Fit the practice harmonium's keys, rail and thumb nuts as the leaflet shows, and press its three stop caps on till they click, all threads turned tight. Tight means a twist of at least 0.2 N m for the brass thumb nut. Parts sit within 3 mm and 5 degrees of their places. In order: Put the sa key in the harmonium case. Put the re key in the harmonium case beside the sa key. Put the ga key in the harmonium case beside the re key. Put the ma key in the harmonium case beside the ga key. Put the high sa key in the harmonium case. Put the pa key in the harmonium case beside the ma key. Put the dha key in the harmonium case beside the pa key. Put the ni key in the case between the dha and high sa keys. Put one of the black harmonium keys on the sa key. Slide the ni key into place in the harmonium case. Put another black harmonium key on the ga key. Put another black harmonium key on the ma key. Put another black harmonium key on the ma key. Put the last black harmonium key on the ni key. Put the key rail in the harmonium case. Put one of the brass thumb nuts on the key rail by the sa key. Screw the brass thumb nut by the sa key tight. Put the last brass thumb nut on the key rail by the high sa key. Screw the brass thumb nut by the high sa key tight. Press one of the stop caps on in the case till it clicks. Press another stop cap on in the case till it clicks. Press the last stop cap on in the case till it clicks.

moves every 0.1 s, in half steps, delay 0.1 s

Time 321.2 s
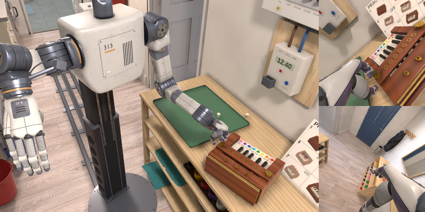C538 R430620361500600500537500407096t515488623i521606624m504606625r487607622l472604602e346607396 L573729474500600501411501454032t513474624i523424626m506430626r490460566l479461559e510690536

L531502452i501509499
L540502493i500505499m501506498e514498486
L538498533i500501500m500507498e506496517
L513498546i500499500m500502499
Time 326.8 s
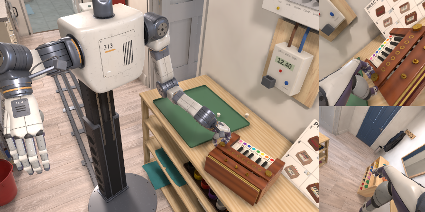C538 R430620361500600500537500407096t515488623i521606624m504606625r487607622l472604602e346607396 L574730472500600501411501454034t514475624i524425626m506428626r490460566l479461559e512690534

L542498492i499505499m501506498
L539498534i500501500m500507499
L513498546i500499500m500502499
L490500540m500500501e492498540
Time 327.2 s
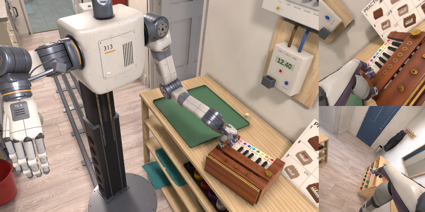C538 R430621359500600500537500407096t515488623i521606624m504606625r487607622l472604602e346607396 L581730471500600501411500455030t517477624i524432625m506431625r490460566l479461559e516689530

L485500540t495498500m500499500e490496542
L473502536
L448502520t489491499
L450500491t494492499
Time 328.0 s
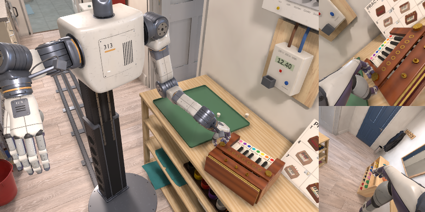C538 R430620361500600500537500407096t515488623i521606624m504606625r487607622l472604602e346607396 L574730472500600501411501454034t514475624i523424626m506429625r490460566l479461559e511690534

L543500490i500506499
L538500533i500501500m500507499e523494526
L513498546m500502500
L486498531m501500500
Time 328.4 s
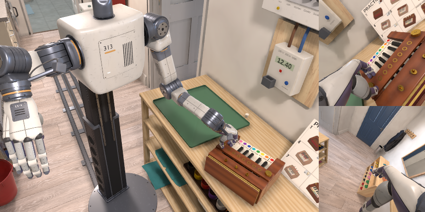C538 R430621359500600501537501407096t515488623i521606624m504606625r487607622l472604602e346607396 L581730471500600501411500455030t517476624i524432625m506431625r490460566l479461559e516689530

L475500512t495498500m500499500
L474502499
L483500496t491495499
Lt497498499
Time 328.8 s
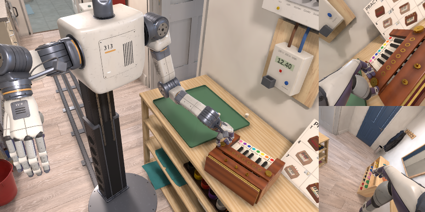C538 R430620360500600500537500407096t515488623i521606624m504606625r487607622l472604602e346607396 L577730473500600501411500454030t515476625i524431625m506431625r490460566l479461559e514689534

Lt500499500
Lt502501500
hold
L500502500
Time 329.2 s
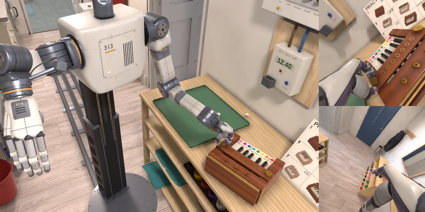C538 R430620360500600500537500407096t515488623i521606624m504606625r487607622l472604602e346607396 L577730473500600501411500455029t514475624i524431625m506431625r490460566l479461559e513689534

L502504499
L502504499
hold
L500504500
hold
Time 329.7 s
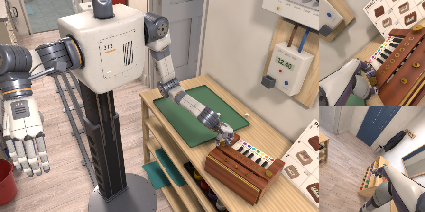C538 R430620360500600500537500407096t515488623i521606624m504606625r487607622l472604602e346607396 L577730473500600501411500455030t515476624i524431625m506431625r490460566l479461559e514689534

L500500500
L500500500t501500500i500499500
hold
hold
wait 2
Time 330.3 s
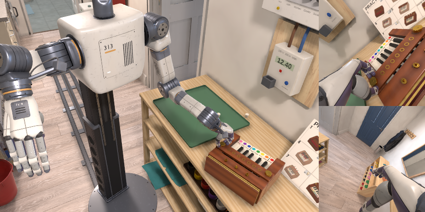C538 R430620360500600500537500407096t515488623i521606624m504606625r487607622l472604602e346607396 L577730473500600501411500455030t515476624i524430625m506431625r490460566l479461559e514689534

L500498500
L500496500
L500496500
hold
hold
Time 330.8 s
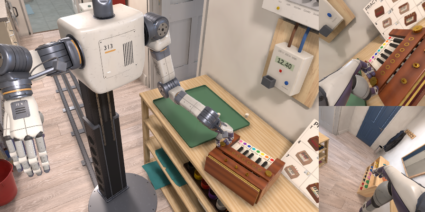C538 R430620360500600500537500407096t515488623i521606624m504606625r487607622l472604602e346607396 L577730473500600501411500455030t515476624i524430625m506431625r490460566l479461559e514689534

Lt500496500i500504500m500505500
hold
Lt500496500i500504500m500505500
Lt500501500i500504500m500505500
Li500504500m500501500
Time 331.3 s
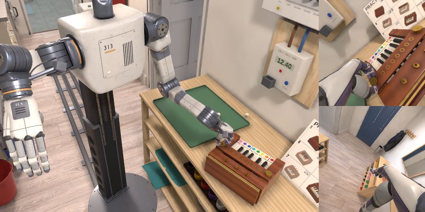C538 R430620360500600500537500407096t515488623i521606624m504606625r487607622l472604602e346607396 L577730473500600501411500455024t515473624i524434625m506435625r490460566l479461559e514689534

L500500500i500504500
Lt500493498i500502499m500504498
Lt502479494i499508497m500511496r500500498l500500498
L497500499500504500500t503471490i498513495m499515494r500500497l501500497
L500500500500524500500t502474491
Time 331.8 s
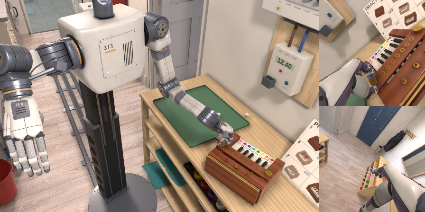C538 R430620360500600500537500407096t515488623i521606624m504606625r487607622l472604602e346607396 L577730473500600501411500455020t516472624i524437625m506437625r490460565l479461558e514689534

L500500500500544500500r500500497l501499497
L500498500498554501500t502473490i497514495m500514493r500500497
L500500500498554501500m500513494l500500498
L501500497500552500500t499470488i497516494m500514493r500500497l500500498
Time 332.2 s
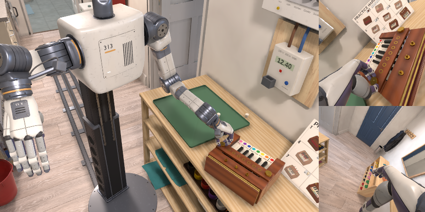C538 R430620360500600500537500407096t515488623i521606624m504606625r487607622l472604602e346607396 L577730473500600501401500483018t519471624i523437625m505439625r490460561l479460555e516688542

L499498498500552500500t498466485i498518493m500515492l500500498e533472558
L499498498498548501500t498464484i498519493m500516492r500499497l500499498
L499498498498544501500t497465484l500499498
L499498498500532500500
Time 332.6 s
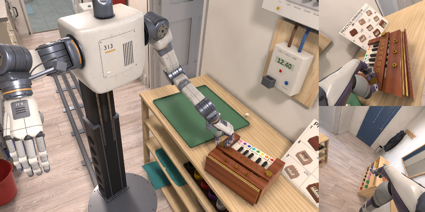C538 R430620360500600500537500407096t515488623i521606624m504606625r487607622l472604602e346607396 L577730473500600501402500518017t520470624i524437625m504440624r490459558l479460552e521682554

L499498498500522500500t495466484r499499499l500499499
L499498498500516500500
L499498498500516500500t493467485r500499499
L499500498500516500500
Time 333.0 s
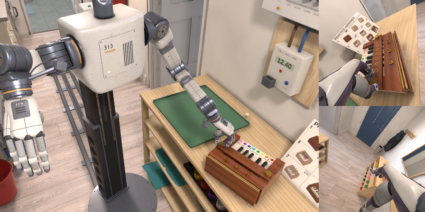C538 R430620360500600500537500407096t515488623i521606624m504606625r487607622l472604602e346607396 L577730473500600501406500533016t521469623i523437625m504440624r490458557l478459551e525679559

L500498500498516501500
L500498500498516501500t491467484r500499499
L500500500500516500500
L499498498500516500500
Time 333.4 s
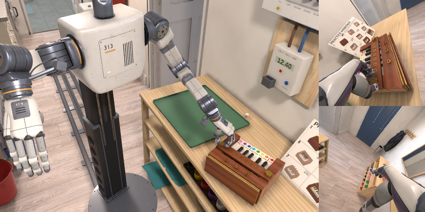C538 R430620360500600500537500407096t515488623i521606624m504606625r487607622l472604602e346607396 L577730473500600500410500543016t521469623i523437625m504440624r490458556l478458551e527677562

L499498498500516500500t490467484
L500500500500500500500
Lt488467484
hold
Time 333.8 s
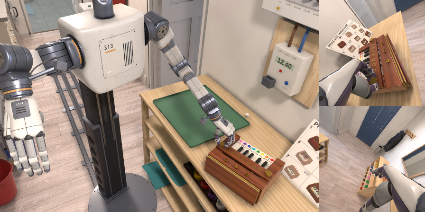C538 R430620360500600500537500407096t515488623i521606624m504606625r487607622l472604602e346607396 L577730473500600500411500546016t520469623i523437625m504440625r490457556l478458551e529675563

hold
hold
Lt491468486i498518493
Lt495485495i499509497m501508497
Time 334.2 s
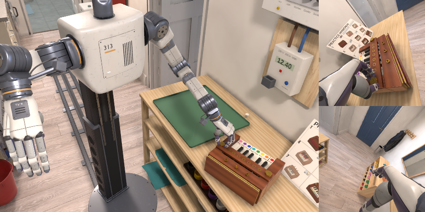C538 R430620360500600500537500407096t515488623i521606624m504606625r487607622l472604602e346607396 L577730473500600500411500545016t519469623i523437625m504440625r490457556l478458551e528676563

Lt500501500i499500500m500499500
Lt500502500i499497500m500497500
Lt499504500i500496500m500495500
Lt497508500i500491500m500490500r500501502l500501501
Lt495508500i500493500m502490500r500501503l500501503
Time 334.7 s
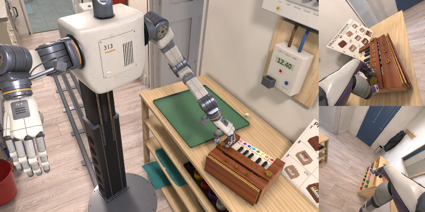C538 R430620360500600500537500407096t515488623i521606624m504606625r487607622l472604602e346607396 L577730473500600500411500546023t520473624i523434625m503436625r490457556l478458551e528676563

Lt496505500i500496500m502494500r500502507l501503504
Lt497501500l501501505
Lm501500500r500501503
Lr500500502l500500503
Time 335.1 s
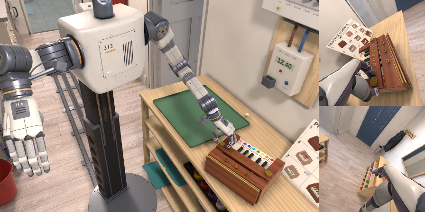C538 R430620360500600500537500407096t515488623i521606624m504606625r487607622l472604602e346607396 L577730473500600500411500546037t516480624i523428625m505427625r490460562l479461555e528675563

L500488500r500500502
L500472500l500500502
L502454506r500500502
L503440514500498500500
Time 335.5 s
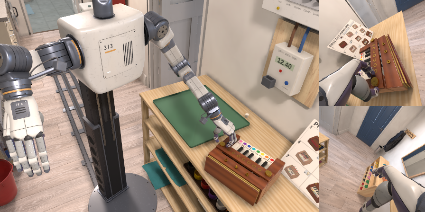C538 R430620360500600500537500407096t515488623i521606624m504606625r487607622l472604602e346607396 L577727473500600500411500546037t515479624i523428625m506427625r490460564l479461558e529675563

L508446538500496500500
L514468565500494500500
L521492595500490500500
L526508619499486498500
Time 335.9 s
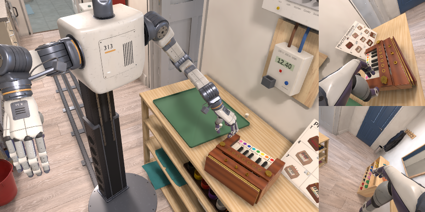C538 R430620360500600500537500407096t515488623i521606624m504606625r487607622l472604602e346607396 L579717480500600500410500544037t515479624i523428625m506427625r490460566l479461559e530670571

L529530632499486498500
L531556638499486498500e453446574
L531580638500484500500e450462553
L530592634499484498500e451482534
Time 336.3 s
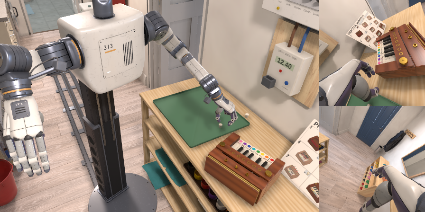C538 R430620360500600500537500407096t515488623i521606624m504606625r487607622l472604602e346607396 L584723506501600499406501535037t515479624i523428625m506427625r490460566l479461559e523658587

L527596622499486498500
L523590605499490498500
L517568577501492497500
L509544546502494499500
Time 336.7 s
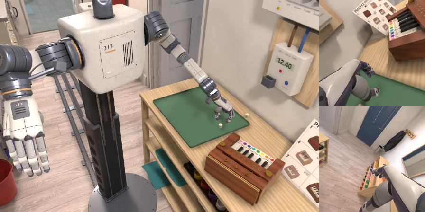C538 R430620360500600500537500407096t515488623i521606624m504606625r487607622l472604602e346607396 L590742531502600499403502526037t515479624i523428625m506427625r490460566l479461559e515656592

L506522521
hold
hold
hold
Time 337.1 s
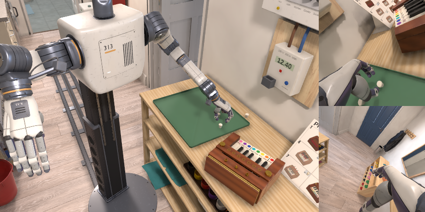C538 R430620360500600500537500407096t515488623i521606624m504606625r487607622l472604602e346607396 L591748537502600499403502524037t515479624i523428625m506427625r490460566l479461559e514658591

L498502501i500501500
L497514499t500498500m500501500
L496528500499498498500t501491499i500504499m500504499r500500499l500500499
L497534499t500498500i500501500m500501500r499500500l501500500
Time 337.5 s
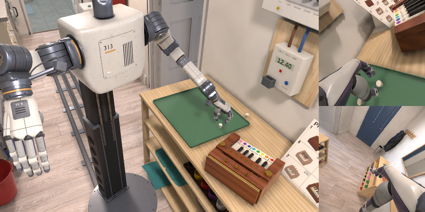C538 R430620360500600500537500407096t515488623i521606624m504606625r487607622l472604602e346607396 L591750537502600500403502523035t515478624i523428625m506428625r490460566l479461559e513658591

L497532499t500492498i500505499m500504499r500500498l500500499
L500528500t499504501i500498501m500499501r500500501l500500501
L500524500
L500514500
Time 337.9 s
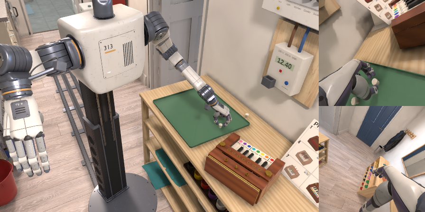C538 R430620360500600500537500407096t515488623i521606624m504606625r487607622l472604602e346607396 L591756537503600499403503523029t515474624i523430625m506430625r490460565l478461559e511663587

hold
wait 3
Lt500494500i500506500m500505500
hold
Li500506500m500505500
